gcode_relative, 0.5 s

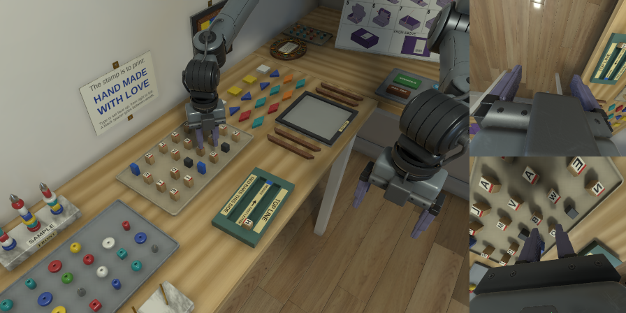R 262 -242 68, 0 0 -100, -78 63 0, 30. L 330 240 216, 0 0 -100, 0 -100 0, 94. Base. Camera 778 247 725, -56 -43 -71, -60 80 -1

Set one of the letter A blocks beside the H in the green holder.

T1 G91 G1 X-36.7 Y-68.2 Z-4.1 A0.1 B0.0 C-43.4 S29.8
